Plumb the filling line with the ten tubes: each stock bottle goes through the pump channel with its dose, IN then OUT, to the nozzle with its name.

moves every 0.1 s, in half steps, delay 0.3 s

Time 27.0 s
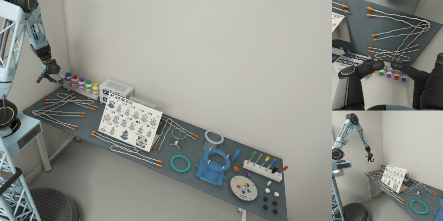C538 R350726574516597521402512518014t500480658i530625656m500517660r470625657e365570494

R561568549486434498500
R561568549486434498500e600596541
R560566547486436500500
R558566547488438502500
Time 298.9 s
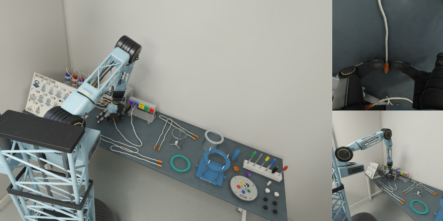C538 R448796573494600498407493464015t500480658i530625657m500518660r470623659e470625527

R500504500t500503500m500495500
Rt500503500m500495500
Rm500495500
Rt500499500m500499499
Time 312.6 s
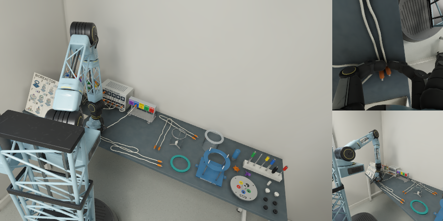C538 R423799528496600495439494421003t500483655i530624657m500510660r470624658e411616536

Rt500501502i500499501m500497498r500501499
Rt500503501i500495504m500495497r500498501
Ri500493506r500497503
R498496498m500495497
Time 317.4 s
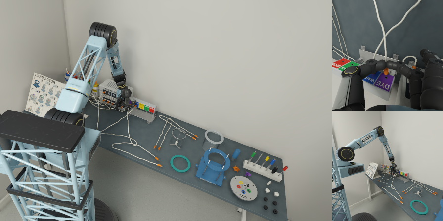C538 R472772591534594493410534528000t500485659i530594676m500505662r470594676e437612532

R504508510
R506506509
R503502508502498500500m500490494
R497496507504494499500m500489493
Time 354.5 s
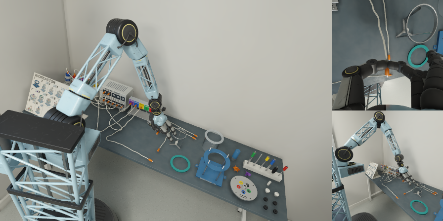C538 R534760522523597505586482452000t500487658i530607670m500508660r470614666e462593507

R479488536490434524500e525506492
R477488536496432525500t500512492i500499500m500480487e534504484
R477488536500432526500
R479488536504434526500t500513492i500499500m500479486
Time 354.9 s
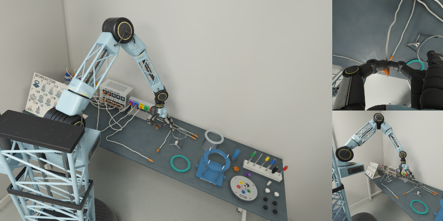C538 R530755530506600498600494499000t500487658i530608669m500508660r470610669e459594510

R480488538508434525500
R478488538512434526500t500514491i500499501m500478485r500499500
R477488536516434526500t500515490i500498501m500477484
R477488536522436523500m500476483r500498501
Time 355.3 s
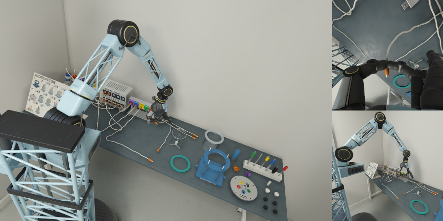C538 R525753538490599495587511547000t500487658i530607670m500508660r470610669e467595507

R477488536526438522500t500516490i500498501r500496502
R477488534530438521500t500516489i500499501m500475482r500495503
R479488536534440521500
R479488536537442518500t500517488i500498501m500473480
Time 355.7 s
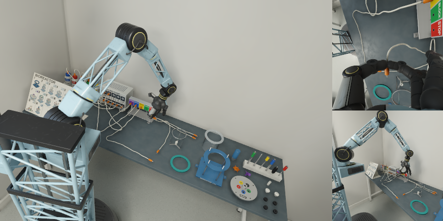C538 R520751545476597496556517581000t500487658i530606670m500508661r470608669e477597501

R477488534541444516500
R477490534545444513500t500518487i500498501m500472479r500498501
R479490534546446511500e548516460
R479488534550448508500t500519487i500498501m500471478r500497501e548516458
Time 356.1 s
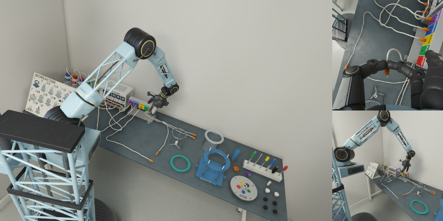C538 R515748553461592504506499600000t500488658i530604672m500508661r470604672e488599494

R477488532552450506500
R479490530553452504500t500520486i500497501m500470476r500498501
R479490532555454503500
R477490532557456501500t500521485i500498501m500468475r500498501
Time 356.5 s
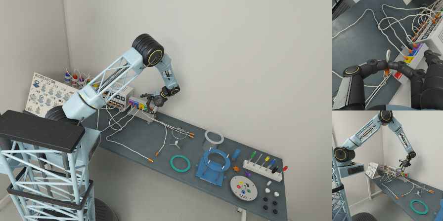C538 R509745561451586515467466588000t500488659i530602672m500508661r470602673e498603485

R479496530556460497500
R483532523544470497500t500521484i500498501m500467473r500498501
R490574516528482499500
R495606509514492500500t500522483i500498501m500466471r500498501
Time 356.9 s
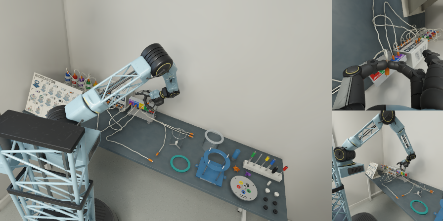C538 R505743568442577528442437552000t500488659i530599674m500508661r470600674e509609475

R499612504
R498598511t500523482i500498501m500465470r500498501e523576529
R496580523e512564535
R495554533i500498501r500498501e503548534
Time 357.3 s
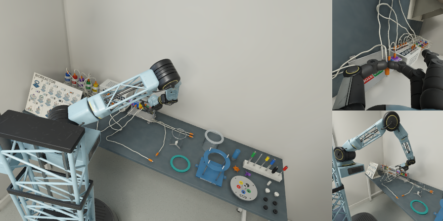C538 R502756572438571535434429526000t500488659i530598674m500508661r470598674e520624472

R496532535e499534531
R498512525e497514519
R497504509e499504506
Re498498502
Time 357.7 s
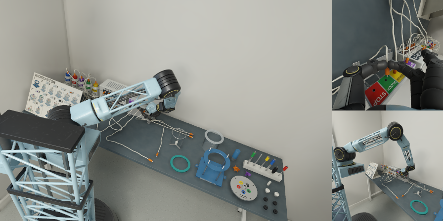C538 R502773576438570535434429525000t500488659i530596675m500508661r470596675e524639478

hold
hold
R504496499496496503500
R508490497490492504500t500521485i500499501m500468475r500498501
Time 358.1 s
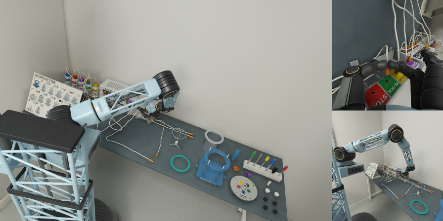C538 R501775579438570535434429526000t500488659i530595676m500508661r470596676e523641481

R510488498487490504500t500518487m500472479
R510486498485488507500t500516489m500475482
R512488496485486507500t500515490m500477484
R512488498485488507500t500514491m500478485
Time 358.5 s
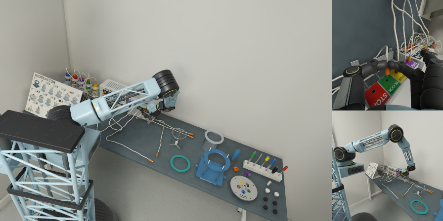C538 R502774579437571531434429526000t500488659i530595676m500508661r470595676e522641483

R510488498487488506500t500513491m500479486
R508490499489490506500t500513492m500480487
R503498504492494503500t500512492m500481487
R499506508m500481488
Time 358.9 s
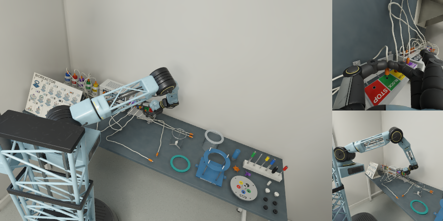C538 R504771578431570518435429528000t500488659i530594677m500508661r470594677e519643490

R496508511m500482488
R496508513
R496508513
R496506511r500501500
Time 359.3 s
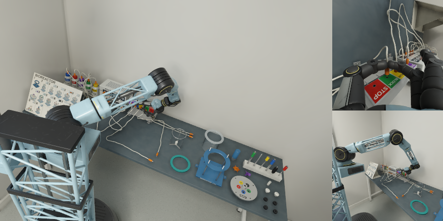C538 R505771579429569511436429529000t500488659i530594677m500508661r470594677e518646494

R501498508508502497500
R505490505513504494500t500511493
R507490503
R505494507
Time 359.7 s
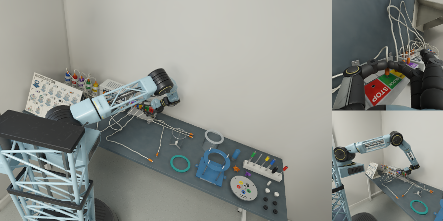C538 R504772581429569511435429529000t500488659i530594677m500508661r470594677e517648496

R503496508502500500500
hold
hold
hold
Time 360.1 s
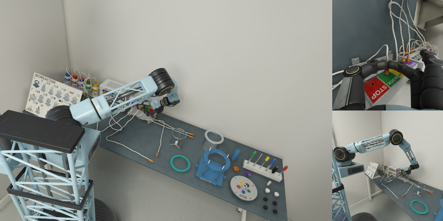C538 R505772581431570515434429526000t500488660i530594677m500508662r470595676e518646493

R503496506
Rt500512492i500501499m500482488
R504496512t500519487i500503498m500473479r500503498
R505496517t500524482m500465470r500502499
R506496523t500524481i500501500m500465469r500501499
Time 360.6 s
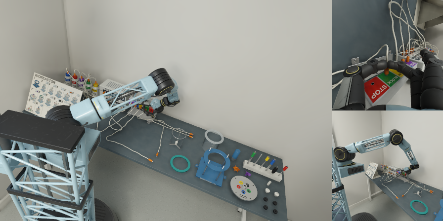C538 R505772582430570515434429526000t500488660i530594677m500508662r470595676e518646493

R509494529t500525481i500499501r500499500
R510492527m500464468r500498501
R510492523
R511490520
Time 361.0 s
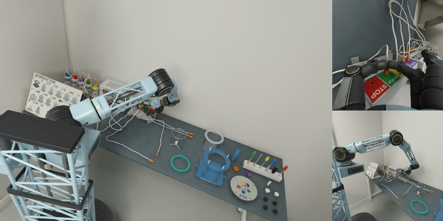C538 R505772583430570515434429526000t500488660i530597675m500507662r470597675e518647494

R517484519
R515486520
R509492521t500527479i500499500m500464467
R508494523
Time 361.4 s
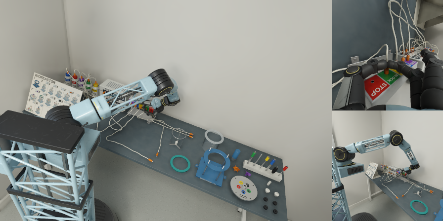C538 R506771583430570515435429526000t500488661i530595676m500507663r470595676e518647494

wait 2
R504496512502502500500t500526479i500501500m500465468r500501500
R500498500500500500500t500517486i500511495m500476479r500510495
R500498498t500502494i500517491m500497492r500520488
R497498496t500493497i500525484m500510497r500521487
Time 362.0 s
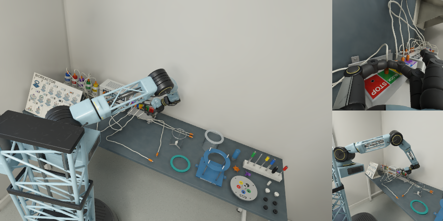C538 R506771583430570514435429526000t500488661i530594676m500507663r470595676e518647495

R499496496t500492497i500521485m500512497r500516489
Rt500492499i500514489m500512500r500513490
Rt500495500m500505501
Rt500499501
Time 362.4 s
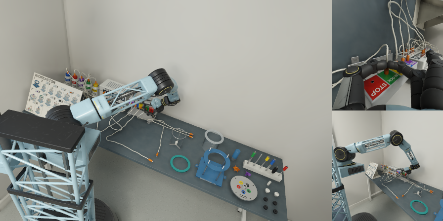C538 R505771583430570514435429527000t500486659i530610668m500508659r470611667e518647494

R500498498r500502498
R511486494t500501500m500499500
R526472488
R541456479498504498500
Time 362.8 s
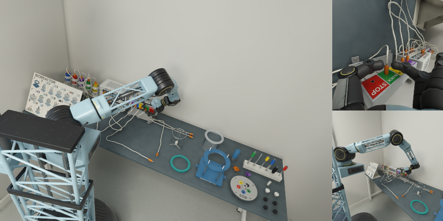C538 R506771582430570514435429526016t500479658i530624657m500518660r470624658e518646494

R553452475491510495500
R573468474478522487500
R589492473469532481500
R597506474464540477500e475470520
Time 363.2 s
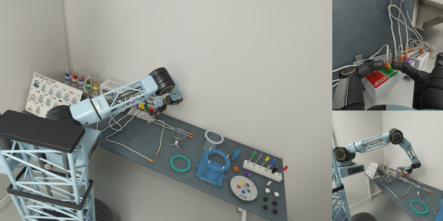C538 R511765580431570515435430528014t500480658i530624657m500518660r470624657e518643491

R601508473466544475500e474474525
R599504474468546475500
R601502473470546475500
R601500473473548474500
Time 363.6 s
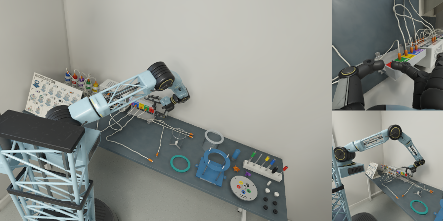C538 R526762575440579514435442550014t500480658i530624657m500518660r470624657e515635491

R601500473475550474500
R601498473479552473500
R601498473481552473500
R601504473483552472500
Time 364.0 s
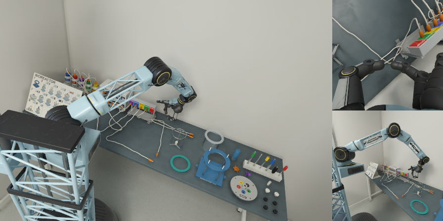C538 R551763568462592511454471584014t500480658i530624657m500518660r470624657e511631495

R601510475487552470500
R599518474491552471500
R597524474493552471500
R595538474497552470500
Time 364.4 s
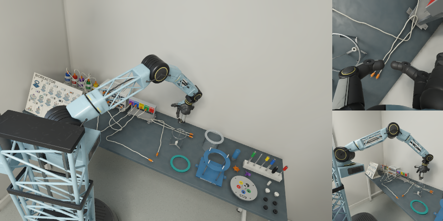C538 R570763563481598509482487598014t500480658i530624657m500518660r470624657e508631499

R588548478499548472500
R572552480500538478500
R554554485501528482500
R535552492502520486500
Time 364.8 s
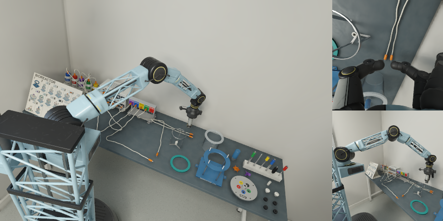C538 R595768556506600506524493597014t500480658i530624657m500518660r470624657e507637504

R519544495503512491500
R508526499501504496500
R502510498
hold
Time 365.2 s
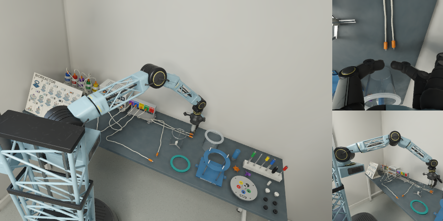C538 R607778553519598503544488589014t500480658i530624657m500518660r470624657e508647508

hold
R488498504499490506500e502502500
R479498509498478512500
R470496515499468516500
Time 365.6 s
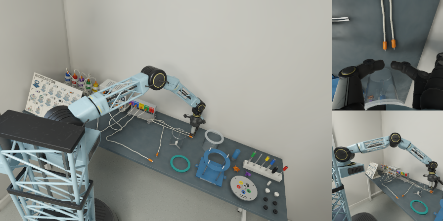C538 R608782553521598504546487588014t500480658i530624657m500518660r470624657e508650508

R466496516501464520500
R470494515501468518500
R478496512502474514500
R487498508502486510500
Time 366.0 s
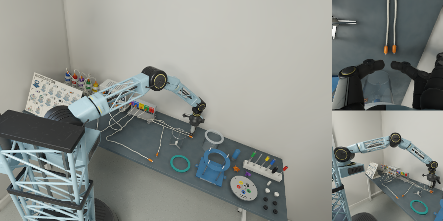C538 R604781555513599505534491594014t500480658i530624657m500518660r470624657e510650506

R494500501501496504500
hold
hold
R500516500
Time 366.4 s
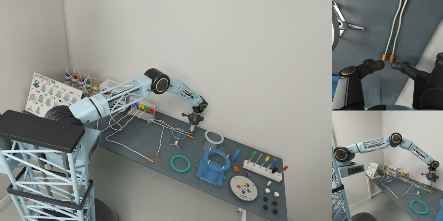C538 R599781557502600507516493598014t500480658i530624657m500518660r470624657e513651503

R500534500
R500550500500500502500
R500552500
R500550500
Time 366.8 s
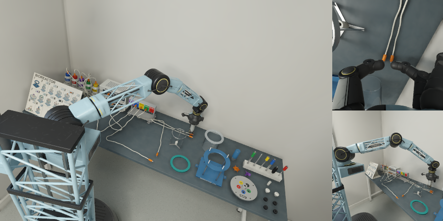C538 R599782557502600507516493598014t500480658i530624657m500518660r470624657e513652503

R498540502
R498532500
R500522500t500501500m500498500
R500516500t500505500m500495500
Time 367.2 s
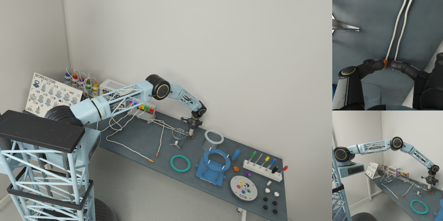C538 R599792557501600507516493598014t500480658i530624657m500518660r470624657e515661503

R500510500
R500504500m500495500
R500504500t500504500m500496501
Rt500504500m500496501
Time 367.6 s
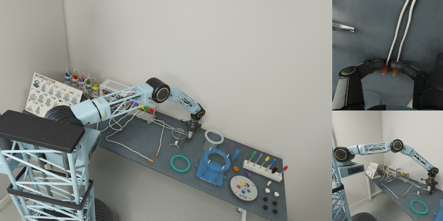C538 R599798557501600507516493598013t500480658i530624657m500517660r470624657e516666503

Rt500504500m500499501
R500504498t500500499
Rt500503498i500498502m500495498r500497502
Ri500494505r500494505
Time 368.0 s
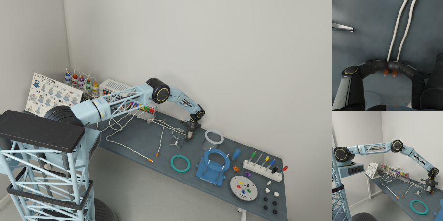C538 R599798558501600507516493598001t500486658i530624657m500510660r470624657e516666503

Ri500493506m500495498r500494505
Ri500493505r500495504
Ri500494505r500495504
Ri500495504r500495504
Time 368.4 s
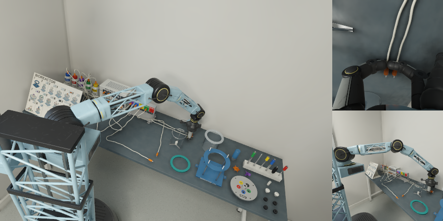C538 R599799557501600507516492598000t500487658i530623659m500509659r470622659e516666503

R500492500i500498501r500497502
R498478500i500501499r500501500
R498458500
R500444500
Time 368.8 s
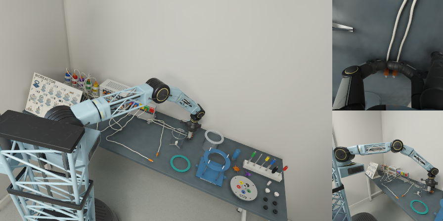C538 R599799557501600507516493598000t500487658i530616664m500508659r470616663e516666503

R500454500m500496498r500502498
R500480500
Ri500499500
hold
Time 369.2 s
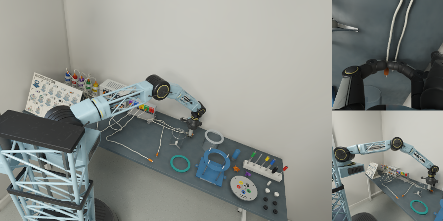C538 R599791557501600507516493598000t500487658i530616664m500508659r470617664e515659503

hold
R496484501500498502500
R494464501
R490442502500496502500
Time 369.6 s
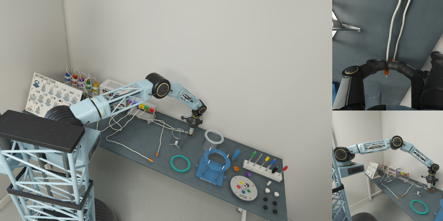C538 R599789557501600507516493598000t500487658i530615665m500508659r470615666e515658503

R484428503500494502500
R466422505503486506500i500500501
R441424510506474511500
R417436513507464515500
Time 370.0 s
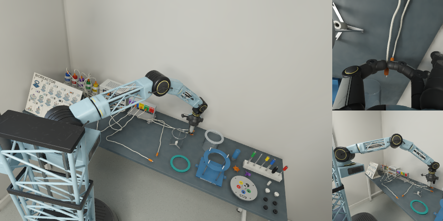C538 R598782558500600507515493599000t500487658i530615664m500508659r470614666e514652502

R405450515507460517500i500500499r500505496e483438484
R399470514511458516500i500501499e491450481
R394488511513456518500t500504498m500495497e498462476
R394496495515454518500i500501500m500494497
